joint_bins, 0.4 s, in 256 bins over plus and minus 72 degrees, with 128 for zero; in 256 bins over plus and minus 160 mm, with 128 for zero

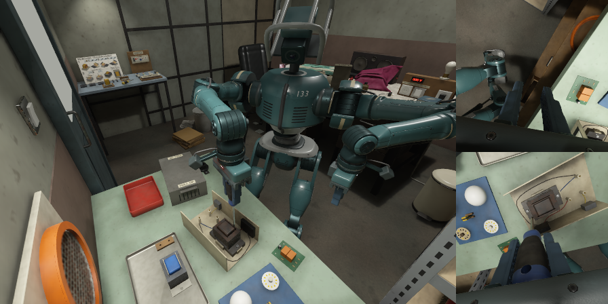R joints 106 1 -100 49 -71 93 -101, 567 -12 249, -1 1 -100, -53 -85 0, 32. L joints 117 62 -115 124 -80 83 133, 369 252 172, -1 0 -100, 97 -26 -1, 26. Torso joints 374. Base. Camera 925 177 662, -73 -40 -56, -46 89 -3

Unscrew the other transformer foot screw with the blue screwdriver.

131 135 124 139 132 124 213 0 128 128 128 128 128 128 128 60 128 128 128 128
